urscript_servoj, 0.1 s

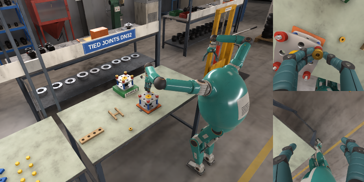R joints 29 123 -2 111 123 -87 156, 367 -412 221, 0 0 -100, -66 -75 1, 121, tips 0 -70 145, 12 68 146, -12 68 147. L joints 109 89 -87 98 -75 86 -37, 488 371 142, 1 -1 -100, 35 -93 1, 19, tips 0 18 144, 12 -19 145, -12 -18 146. Torso joints 441. Base. Camera -565 1326 1111, 65 -50 -57, -63 -77 -5
servoj([0.5033, 2.1482, -0.0425, 1.9337, 2.1429, -1.5118, 2.7167]) # right
rq_move(11) # right
set_thumb([0.000, -0.070, 0.145]) # right
set_index([0.012, 0.068, 0.146]) # right
set_middle([-0.012, 0.068, 0.147]) # right
servoj([1.8998, 1.5511, -1.5115, 1.7106, -1.3036, 1.4943, -0.6540]) # left
rq_move(217) # left
set_thumb([0.000, 0.018, 0.144]) # left
set_index([0.012, -0.019, 0.145]) # left
set_middle([-0.012, -0.018, 0.146]) # left
set_torso([0.441])
set_base([0.000, 0.000, 0.0000])

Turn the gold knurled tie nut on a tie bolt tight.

servoj([0.5064, 2.1478, -0.0451, 1.9346, 2.1428, -1.5122, 2.7173]) # right
rq_move(12) # right
set_thumb([0.000, -0.069, 0.145]) # right
set_index([0.012, 0.068, 0.147]) # right
servoj([1.8745, 1.5544, -1.4745, 1.7161, -1.3145, 1.5067, -1.1537]) # left
rq_move(247) # left
set_thumb([0.000, -0.005, 0.133]) # left
set_index([0.012, 0.000, 0.138]) # left
set_middle([-0.012, 0.000, 0.138]) # left
set_base([0.000, 0.000, -0.0001])
